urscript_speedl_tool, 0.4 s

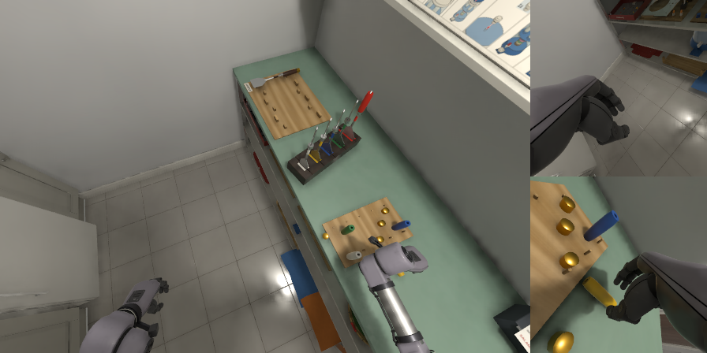R 480 792 40, 17 94 -30, 92 -4 40, 40, tips 14 19 124, 23 74 125, 5 74 125, -11 40 66, -27 38 59. L -339 779 -64, 3 98 -21, 7 -21 -98, 26, tips 15 -26 124, 22 -68 126, 5 -68 126, -11 -40 66, -27 -38 59. Base. Camera 851, 0 90 44, 100 0 0

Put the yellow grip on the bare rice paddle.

speedl(in_tool([0.020, 0.011, 0.074, -0.07, 0.01, 0.03]), a=5) # right
rq_move(174) # right
set_thumb([0.002, 0.016, 0.000]) # right
set_index([-0.001, -0.009, 0.000]) # right
set_middle([0.000, -0.013, 0.000]) # right
set_ring([0.000, 0.000, 0.000]) # right
set_little([0.000, 0.000, 0.000]) # right
speedl(in_tool([0.000, 0.000, 0.000, 0.00, 0.00, 0.00]), a=5) # left
rq_move(184) # left
set_thumb([0.000, 0.000, 0.000]) # left
set_index([0.000, 0.000, 0.000]) # left
set_middle([0.000, 0.000, 0.000]) # left
set_ring([0.000, 0.000, 0.000]) # left
set_little([0.000, 0.000, 0.000]) # left
set_base([0.000, 0.000, 0.000])
